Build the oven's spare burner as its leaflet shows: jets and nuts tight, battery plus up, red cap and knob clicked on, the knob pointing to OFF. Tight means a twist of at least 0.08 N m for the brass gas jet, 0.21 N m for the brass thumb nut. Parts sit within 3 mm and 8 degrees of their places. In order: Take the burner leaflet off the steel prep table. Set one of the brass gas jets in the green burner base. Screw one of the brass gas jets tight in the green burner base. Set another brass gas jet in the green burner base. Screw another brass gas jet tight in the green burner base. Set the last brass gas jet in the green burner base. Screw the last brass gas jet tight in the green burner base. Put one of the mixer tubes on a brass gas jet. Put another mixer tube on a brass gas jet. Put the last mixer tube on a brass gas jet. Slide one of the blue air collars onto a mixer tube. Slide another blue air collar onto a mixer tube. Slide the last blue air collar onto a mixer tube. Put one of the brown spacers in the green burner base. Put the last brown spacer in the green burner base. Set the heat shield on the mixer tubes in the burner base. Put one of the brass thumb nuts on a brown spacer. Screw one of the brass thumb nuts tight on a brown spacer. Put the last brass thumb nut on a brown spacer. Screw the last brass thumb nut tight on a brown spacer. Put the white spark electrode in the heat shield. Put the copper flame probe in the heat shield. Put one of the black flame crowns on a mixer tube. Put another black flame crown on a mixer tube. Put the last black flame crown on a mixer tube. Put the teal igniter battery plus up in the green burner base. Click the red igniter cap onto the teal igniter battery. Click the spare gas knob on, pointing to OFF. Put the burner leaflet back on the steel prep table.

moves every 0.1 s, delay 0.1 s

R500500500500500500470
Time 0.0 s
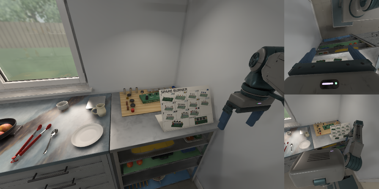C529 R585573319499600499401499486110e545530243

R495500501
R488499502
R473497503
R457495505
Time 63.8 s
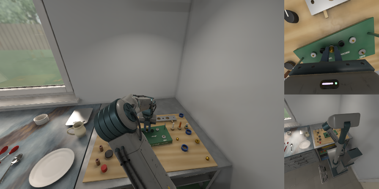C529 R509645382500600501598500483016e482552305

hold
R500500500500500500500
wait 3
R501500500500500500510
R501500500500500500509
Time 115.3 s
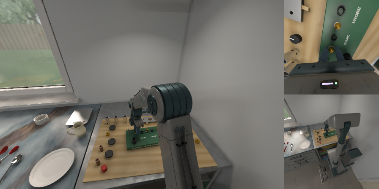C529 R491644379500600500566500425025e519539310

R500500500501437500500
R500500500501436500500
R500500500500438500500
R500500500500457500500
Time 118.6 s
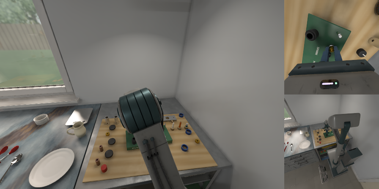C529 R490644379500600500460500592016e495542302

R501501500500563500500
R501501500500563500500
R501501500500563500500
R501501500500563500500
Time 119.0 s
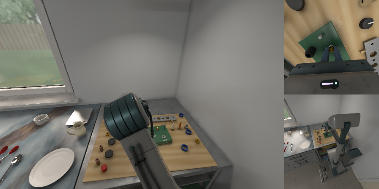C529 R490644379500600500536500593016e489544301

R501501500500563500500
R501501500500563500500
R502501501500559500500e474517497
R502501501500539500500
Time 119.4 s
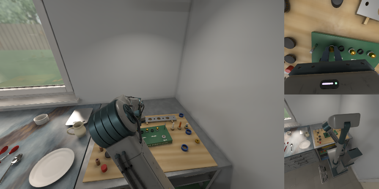C529 R490644379499600500598501522016e478551299

hold
R502501501500503499500
hold
hold
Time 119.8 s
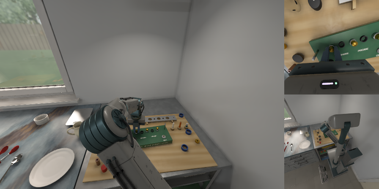C529 R490645379499600500600501498016e476552299

hold
R501500500500500500500
hold
hold
hold
R500500500500500500500
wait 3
R500500500500500500510
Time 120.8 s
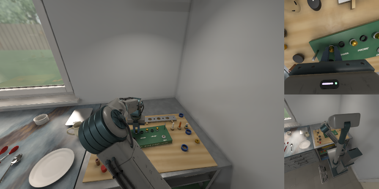C529 R490644379500600500600500497016e475552298

R501500500500500500509
hold
hold
R500500500500494500500
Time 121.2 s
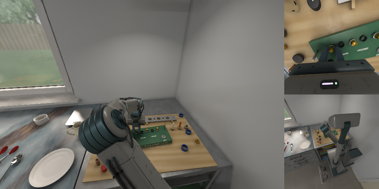C529 R490645379500600500600500497025e475552299

R500500500500472500500
R501501501500450500500
R501500501500439500500
R501500500500437499500
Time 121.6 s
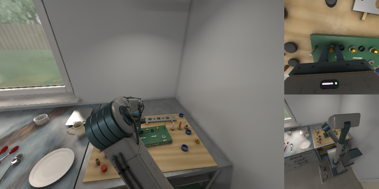C529 R490645379500600500586500551025e482548300

R500499500500437500500
R500500500500437500500
R500500500500437500500
R500500500500437500500
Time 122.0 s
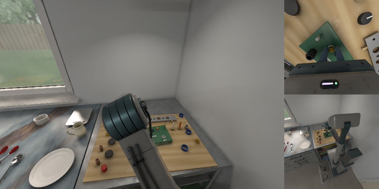C529 R490645379500600500515500599025e491544302

R500499500500437500500e517494504
R500499500500437500500
R499500499500437500500
R500500500500437500500
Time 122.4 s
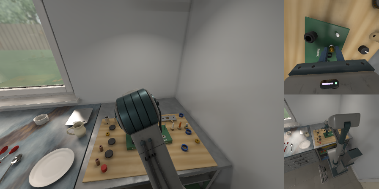C529 R490645379500600500442500581025e497542303

R501500500500437500500
R500500500500437500500
R500500500500437499500
R500500500500437499500
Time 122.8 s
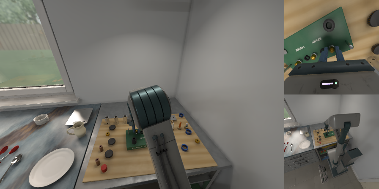C529 R491645379500600500400500507025e504540305

R500499500500437500500e511498503
R500499500500437500500
R500500500500437500500
R500500500500437500500
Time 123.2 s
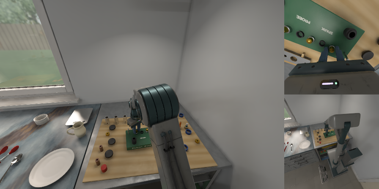C529 R491645379500600500440500420025e510539307

R500500500500437500500
R500500500501437500500
R500500500501437500500
R500500500500437499500
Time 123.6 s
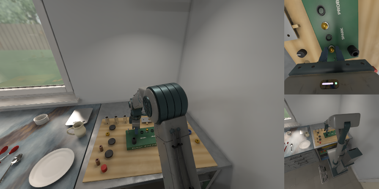C529 R491645379500600500523500403025e516539309

R500500500500437499500
R500500500500437500500e509500504
R500500500500437500500
R500500500500437500500
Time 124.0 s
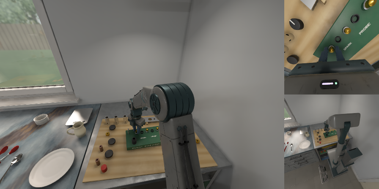C529 R491645379500600500590500456025e519539311

R500500500501437500500
R500500500501443500500
R500500499500464500500
R500500500500485500500
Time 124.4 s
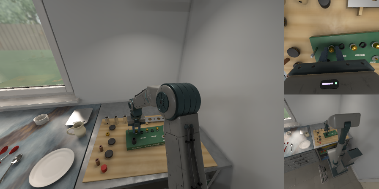C529 R490645379500600500596500528025e524539312

hold
hold
R500500500500501500484
hold
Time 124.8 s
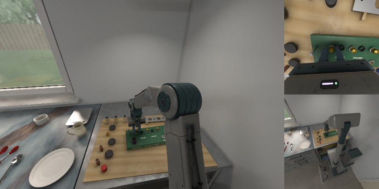C529 R491645379500600500595500531023e524539312

R500500500499505500500
R500500500499525500500
R500500500500547500500
R500500500500560500500
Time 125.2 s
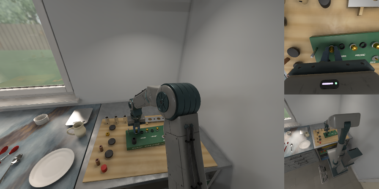C529 R491645379500600500600500499016e523539312

R500500500500562500500
R500500500500563500500
R500500500500563500500
R500500500500563501500
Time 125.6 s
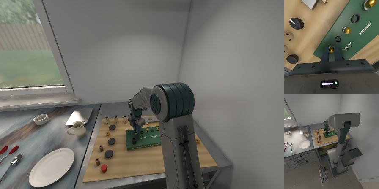C529 R491645379500600500563500422016e518539310

R500500500500562501500e486500494
R501500500500562500500
R501500500499563500500
R501500500499563500500
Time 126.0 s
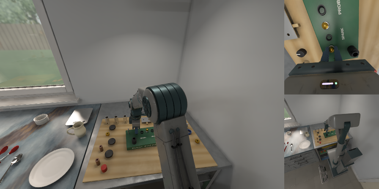C529 R491645379500600500492500400016e514539308

R501500500500563500500
R501500500500563500500
R501500500500563500500
R501500500500562500500
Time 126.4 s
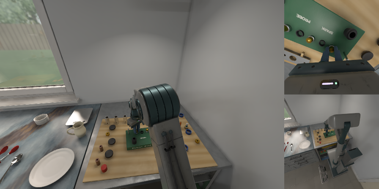C529 R491645379500600500412500452016e508539306

R501500500500562500500e484503495
R501500500500563501500
R501500500500563500500
R501500500500563500500
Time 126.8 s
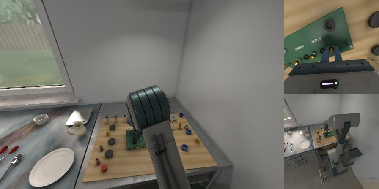C529 R491645379500600500403500526016e503540305

R501500500500563500500
R501500500500563501500
R501501500500562501500e480506495
R501501500500562500500
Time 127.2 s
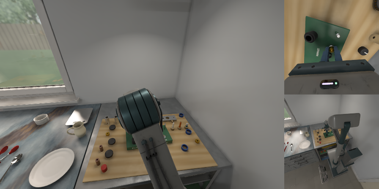C529 R490645379499600500468500595016e495542303

R501501500500559499500
R501500500500539500500
R501500500500516500500
hold
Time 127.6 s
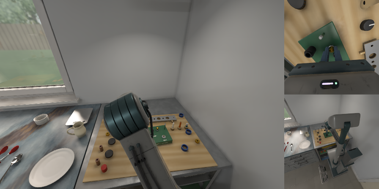C529 R490645379499600500523500597016e490544301

hold
R501500500500507500500
R501500500500515500500
R501500500500520500500
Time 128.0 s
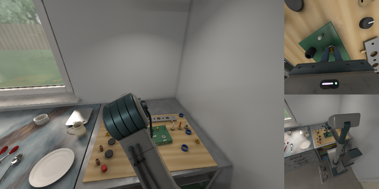C529 R490645379499600500530500596016e490544301

R501500500500520500500
R500500500500497500500
hold
hold
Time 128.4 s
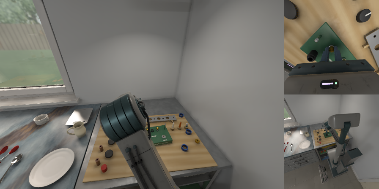C529 R490645379500600500539500592016e488545301

hold
hold
R501500500500507500500
R501500500500513500500
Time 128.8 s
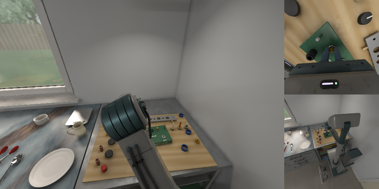C529 R490645379499600500540500592016e488545301

R501500500500511500500
hold
hold
R501500500500501500511
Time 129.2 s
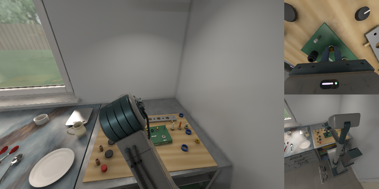C529 R490645379499600500548500588016e488545301

hold
hold
hold
R500499500
R500493500
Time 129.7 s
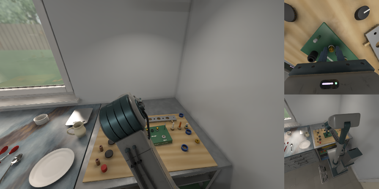C529 R491645379499600500549500587027e488545301

R500484501
R497472504500499500500
R492463510
R483467521500498500500
